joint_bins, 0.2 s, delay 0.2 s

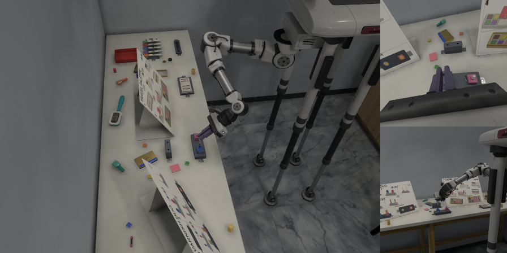R joints 12 100 -106 125 -140 86 111, 676 318 128, 76 13 -63, 17 -98 0, 7. Torso joints 650. Base. Camera 834 1293 1271, -7 -67 -74, -100 10 1

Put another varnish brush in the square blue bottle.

127 127 127 128 127 128 129 1 128 128 128 128
